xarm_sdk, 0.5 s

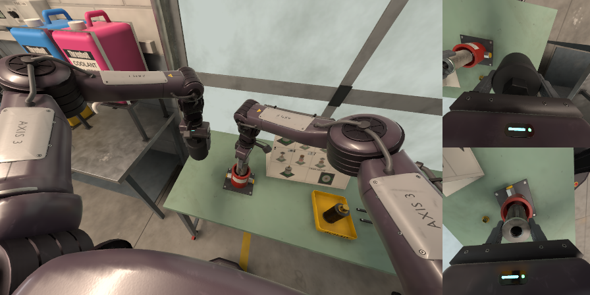R 567 24 1049, 0 0 -100, -96 28 0, 53. L 539 231 1135, 0 0 -100, -7 100 0, 86. Base. Camera 135 22 1612, 65 17 -74, 25 -97 0
right.set_servo_cartesian([566.9, 24.0, 1049.4, -179.8, -0.2, -106.0])
right.set_gripper_position(407)
left.set_servo_cartesian([538.7, 230.8, 1135.5, -179.8, 0.1, -175.8])
left.set_gripper_position(662)
base.move(0.0, 0.0, 0.0)

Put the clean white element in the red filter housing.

right.set_servo_cartesian([566.5, 24.6, 1003.5, -179.7, -0.1, -106.0])
right.set_gripper_position(361)
left.set_servo_cartesian([538.5, 231.2, 1136.0, -179.7, 0.1, -175.8])
left.set_gripper_position(584)
base.move(-0.2, 0.2, 0.0)
